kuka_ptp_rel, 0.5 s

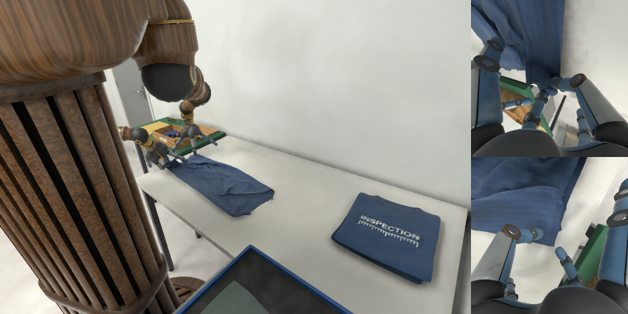R joints -14 74 -107 32 97 -72 13, 764 146 47, -6 -4 -100, 83 55 -8, 43, tips 0 -31 179, 145 0 159, 0 31 179, -146 0 157. L joints 66 67 -127 123 17 -66 95, 591 238 44, 53 -1 -85, -83 -24 -51, 0, tips 0 14 177, 116 0 177, -1 -6 179, -116 0 177. Torso joints 441. Base. Camera -422 -579 694, 83 31 -47, 31 -95 -8

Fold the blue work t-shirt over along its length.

R: PTP_REL {A1 -2.77, A2 -2.47, A3 1.33, A4 -5.77, A5 -0.16, A6 1.38, A7 -2.90}
R: GRIP(43.4)
L: GRIP(0.0)
